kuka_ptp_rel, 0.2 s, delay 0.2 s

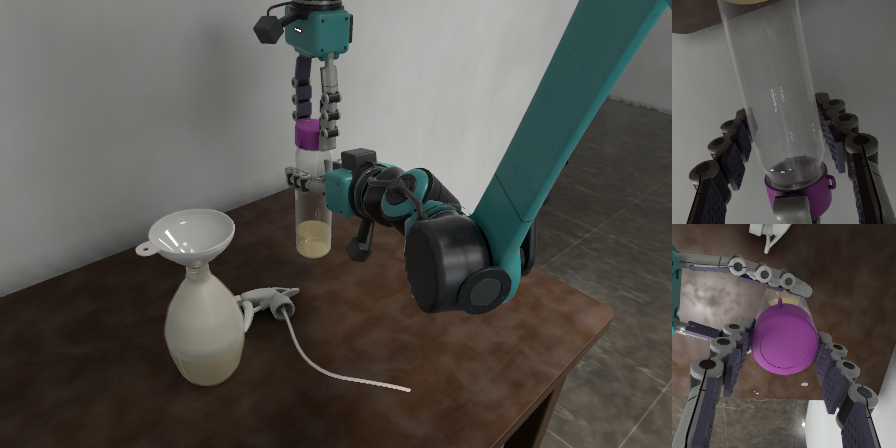R joints -6 50 103 0 90 104, 719 -103 253, 0 0 -100, 99 -13 0, 52. L joints -27 55 160 -45 21 47, 717 -100 188, 95 -20 -26, 20 98 0, 53. Torso joints 163. Camera 182 336 524, 63 -57 -52, -65 -76 3

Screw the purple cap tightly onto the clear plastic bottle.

R: PTP_REL {A1 -0.02, A2 -0.43, A3 0.34, A4 -0.04, A5 -0.45, A6 0.34}
R: GRIP(42.6)
L: GRIP(43.8)
